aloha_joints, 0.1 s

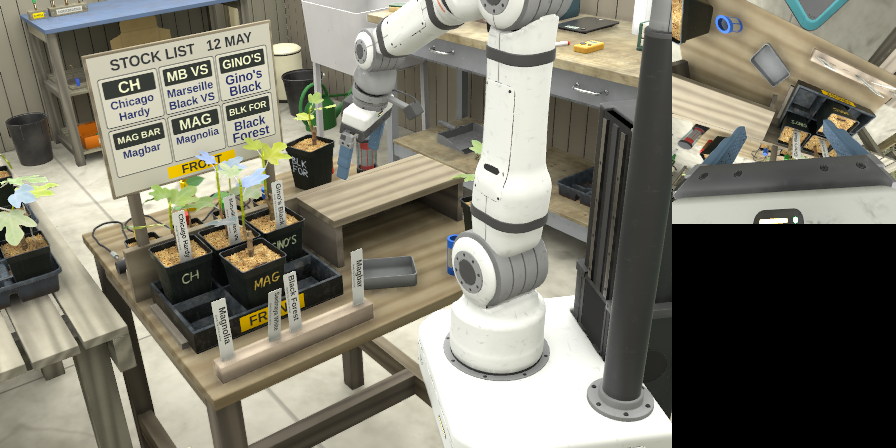R joints 66 -9 128 5 44 -34, 227 -346 297, 18 -25 -95, 58 81 -10, 110. Torso joints 481. Base. Camera 353 945 822, -5 -89 -45, -99 9 -7
[1.157, -0.162, 2.227, 0.092, 0.771, -0.601, 1.00, 0.481, 0.000, 0.000, 0.000]

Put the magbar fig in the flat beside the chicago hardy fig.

[1.301, -0.208, 2.302, 0.140, 0.706, -0.601, 1.00, 0.481, 0.000, 0.000, 0.000]
